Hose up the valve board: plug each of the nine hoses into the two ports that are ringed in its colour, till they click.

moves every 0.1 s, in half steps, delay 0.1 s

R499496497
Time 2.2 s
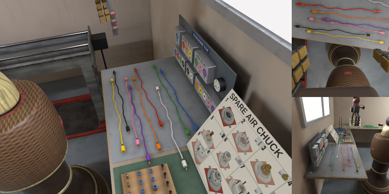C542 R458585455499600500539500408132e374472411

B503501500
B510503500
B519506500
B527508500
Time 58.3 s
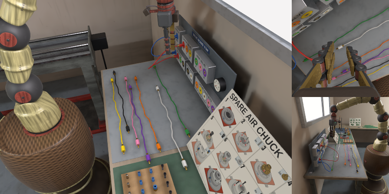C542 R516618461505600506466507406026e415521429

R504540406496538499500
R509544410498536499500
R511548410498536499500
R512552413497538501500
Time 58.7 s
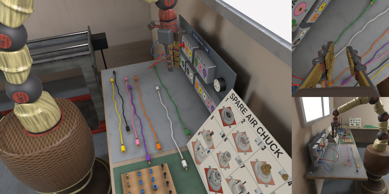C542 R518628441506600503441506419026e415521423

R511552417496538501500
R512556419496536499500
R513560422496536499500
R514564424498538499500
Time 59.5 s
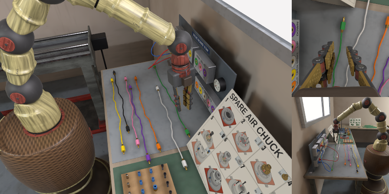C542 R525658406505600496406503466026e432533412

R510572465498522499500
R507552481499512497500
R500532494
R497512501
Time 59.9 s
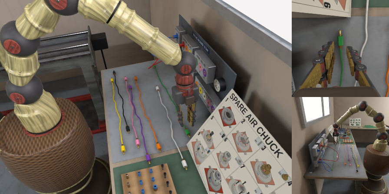C542 R527670401505600495403503477026e438538410

R497500501498500499500
R499496502
hold
hold
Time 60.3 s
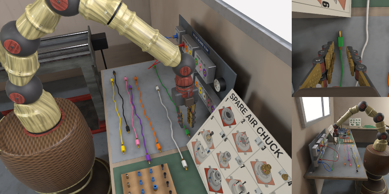C542 R527671401505600494403503477026e439539410

hold
R497494503
hold
hold
hold
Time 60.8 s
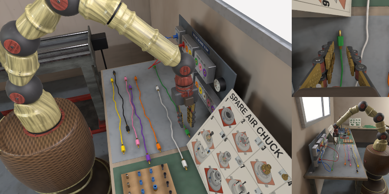C542 R527671401505600494403503477026e439539410

R497508501500502500495
R499520502
R500532500
R501536498
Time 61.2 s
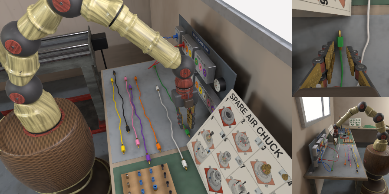C542 R527675401505600494403503477026e440540410

R498530499
R498516499
hold
R498500499501500498478
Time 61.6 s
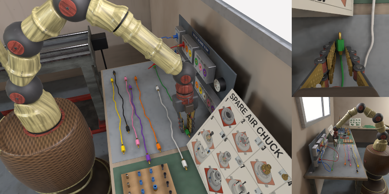C542 R527680401505600494403503477021e443543410

hold
hold
hold
hold
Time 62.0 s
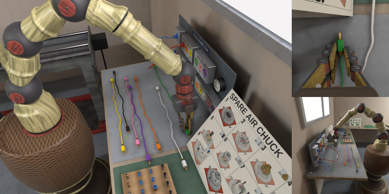C542 R527680401505600494403504478015e443543410

hold
hold
hold
hold
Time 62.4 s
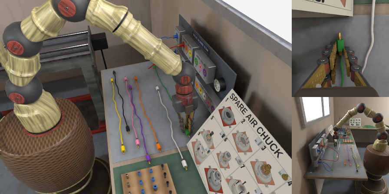C542 R527680401505600494403504478014e443543410

hold
R497486503
R495470502
R486450497
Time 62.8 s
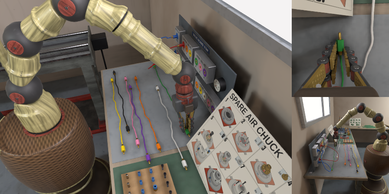C542 R527679401505600494403504478014e443543410

R474438484
R462442457
R457452430499498502500
R455464412499490502500
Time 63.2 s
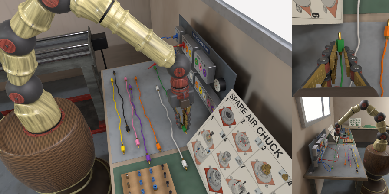C542 R521668394506600495403504477014e435536408

R457470406497482501500
R458474404497476501500
R458476404497470501500
R457474406497466501500
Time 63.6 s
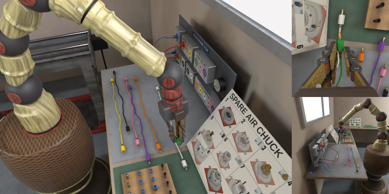C542 R513662374506600495407504463014e427531400

R456472408497464501500
R459468419497464501500
R461464435497462503500
R465458460497462503500
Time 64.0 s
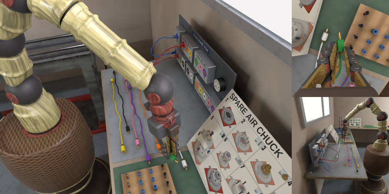C542 R503656353507600497423503436014e419528392

R468452482497464501500
R471446509497464501500
R476440532497462501500
R481434553499462502500
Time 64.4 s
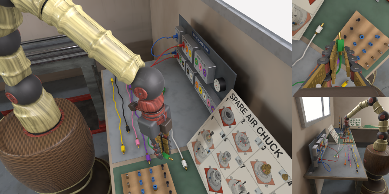C542 R498645354508600497444502417014e410522395

R484432569499464502500
R489432579500466500500
R493436587502468501500
R497438592502472501500
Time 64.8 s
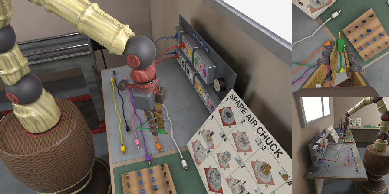C542 R495632367508600498464501407014e403518402

R499442593501474503500
R500444596499474502500
R504448597500474500500
R509452599503476499500
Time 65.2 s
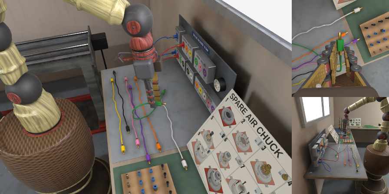C542 R495619390508600498486499401014e393514410

R515456601502478501500
R523468602502478501500
R531480602502476501500
R538492601503476499500
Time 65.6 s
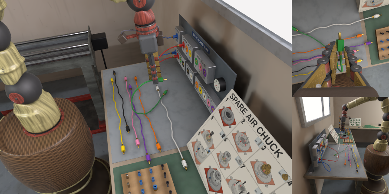C542 R499613409507600500501499400014e393513413

R544502598503476499500
R549512596503480499500
R551518595503484499500
R554522592
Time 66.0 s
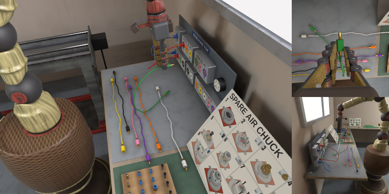C542 R510615432507600501519500402014e405517419

R556526588
R557534584501500498500
R560540576
R562548558
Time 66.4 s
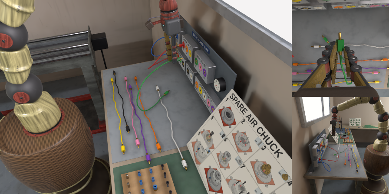C542 R521621449507600501521499402014e415521425

R556552539
R542542519
R525526507
R511510500
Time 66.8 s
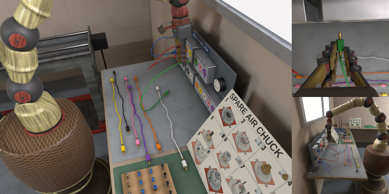C542 R531631456507600501521499402014e428529430

hold
hold
hold
hold
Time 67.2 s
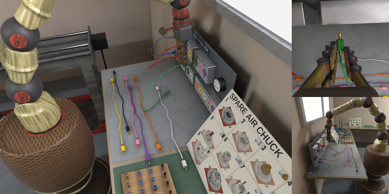C542 R532632456508600501520500402014e429530430

hold
R499498497
hold
R499498497
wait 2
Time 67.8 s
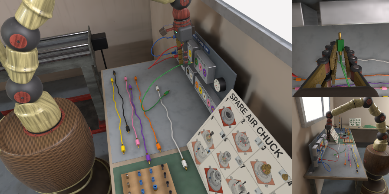C542 R532632456508600501520500402014e430530430

R506498502498498499500
R511498504494498500500
R513498505492498499500
R511498504492500497500
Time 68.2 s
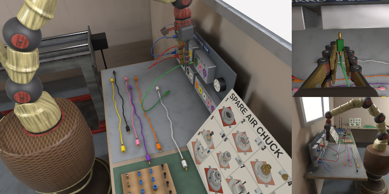C542 R534632457508600498521497402014e431531431

R508496501494500498500
R508494501
R513494500
R515496501501500498500
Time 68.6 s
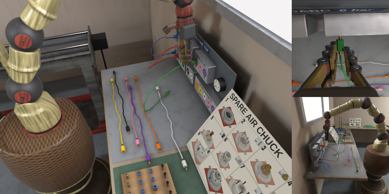C542 R537632457508600495521493403014e433533433

R518494502502500494500
R525494502505500493500
R525492502508500494500
R527490503513500494500
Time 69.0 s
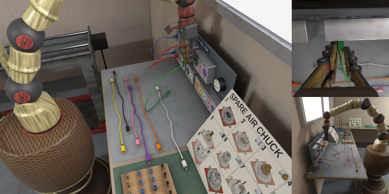C542 R538632458508600497521495402014e435534433

R529490502513500492500
R531490503513500492500
R529490502513500492500
R521490501511500493500
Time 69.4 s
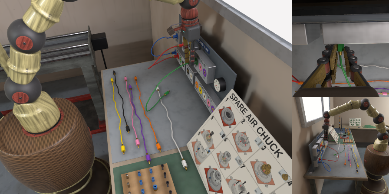C542 R540632458506600506522505403013e438536431

R513492498506500494500
R505496498503502497500
R497498497503502499500
R493500495502500501500
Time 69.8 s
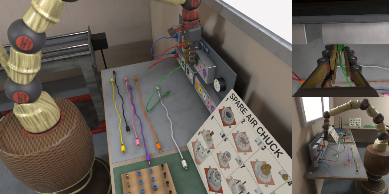C542 R540632458505599509522507403013e437535430

R495500496
R497500497500502500500
hold
hold
R497500497500500500513
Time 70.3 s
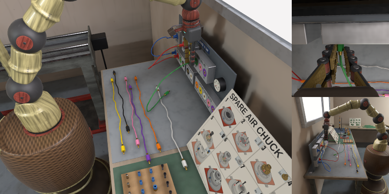C542 R540632458505599509522508403013e437534430

hold
hold
R497498497500502500500
hold
hold
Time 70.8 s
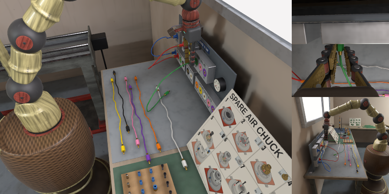C542 R540633457506599509522508403022e436534429

hold
hold
hold
R496484499
R494472494
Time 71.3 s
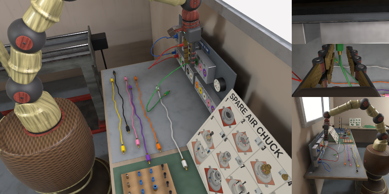C542 R540632457505599509521508403027e436534429

R488462474500504500500
R479462450500512500500
R472468429502522501500
R469480415504532501500
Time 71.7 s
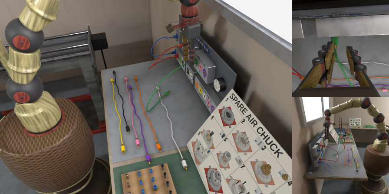C542 R537626452506599509518507402027e432531427

R468490412504538501500
R468496412502538501500
R468500412502538501500
R468502412501538503500
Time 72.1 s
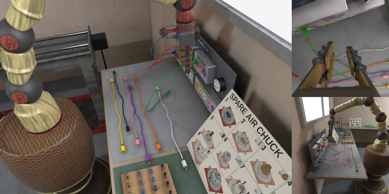C542 R531624433508599510492510401027e424526419

R468506412502538501500
R469510413502538501500
R469512413502538501500
R471516413502538501500
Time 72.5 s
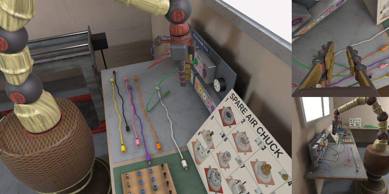C542 R524626412510599509460513409027e417522411

R471522415502538501500
R473524416503538499500
R474528417501538498500
R476534419501538498500
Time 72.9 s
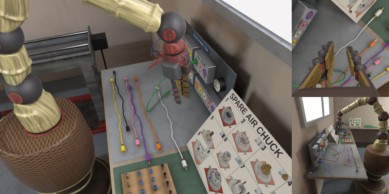C542 R519632393513599509436515425027e415522405

R478542424501538498500
R481548428501538498500
R484556431501538498500
R487564436501538498500
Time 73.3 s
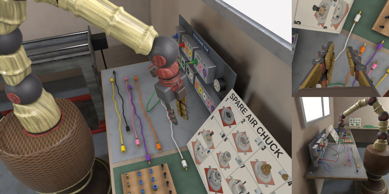C542 R516640378516599506419517444027e415524401

R492570446501538498500
R498576457501538498500
R504580470501534498500
R509580482499526497500
